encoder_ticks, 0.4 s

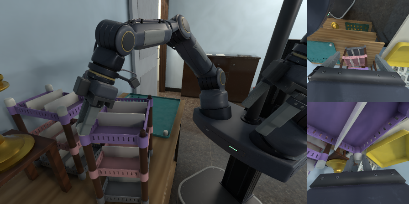R joints -17 51 11 52 -37 60 21, 694 -36 1066, 48 9 -87, -18 98 0, 25. L joints -10 -14 6 118 -6 60 -29, 336 158 1104, 29 -29 -91, 71 70 0, 110. Torso joints 500. Base. Camera 683 299 1273, -43 -79 -43, -88 48 0
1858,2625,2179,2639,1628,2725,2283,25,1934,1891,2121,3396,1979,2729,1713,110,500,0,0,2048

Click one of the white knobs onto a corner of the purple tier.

1858,2625,2178,2641,1628,2725,2284,39,1934,1891,2121,3397,1979,2729,1713,110,500,0,0,2048
